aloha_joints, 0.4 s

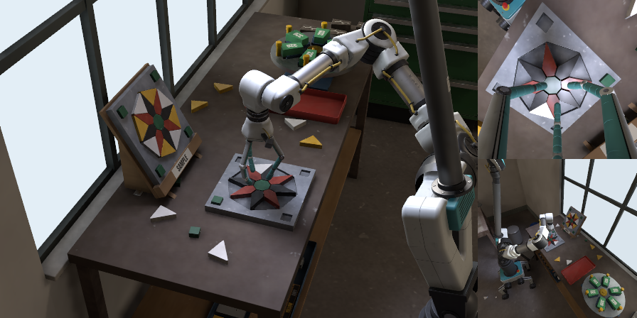R joints 142 26 -106 107 117 -82 53, 611 -31 866, 0 -1 -100, 93 37 0, 50, tips 0 -32 199, 27 16 200, -27 16 200. Torso joints 128. Base. Camera -59 1149 1974, 42 -67 -61, -85 -52 -1
[2.473, 0.453, -1.855, 1.876, 2.049, -1.425, 0.928, 0.29, 0.000, -0.032, 0.199, 0.027, 0.016, 0.200, -0.027, 0.016, 0.200, 0.128, 0.000, 0.000, 0.000]

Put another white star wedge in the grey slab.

[2.458, 0.219, -1.818, 1.834, 2.029, -1.496, 0.797, 0.29, 0.000, -0.032, 0.200, 0.027, 0.016, 0.200, -0.027, 0.016, 0.200, 0.127, 0.000, 0.000, 0.000]
